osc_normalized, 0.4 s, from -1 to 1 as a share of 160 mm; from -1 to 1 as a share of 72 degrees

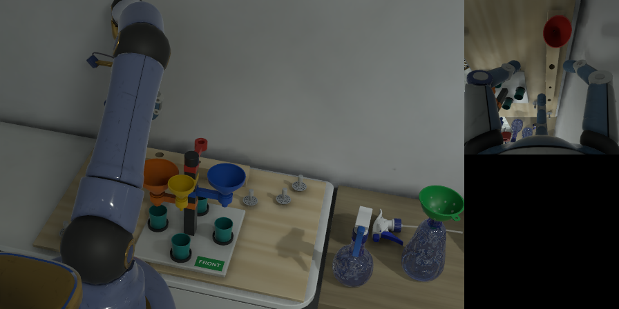R 625 149 192, -1 -1 -100, 87 -50 0, 78, tips 0 -47 146, 41 24 147, -41 24 146. Base. Camera -650 -339 1140, 77 15 -62, 23 -97 5

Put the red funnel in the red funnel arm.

[0.182, 0.299, -0.363, 0.000, 0.000, 0.000, -0.10, 0.000, 0.000, 0.000, 0.000, 0.000, 0.000, 0.000, 0.000, 0.000, 0.000, 0.000, 0.000]
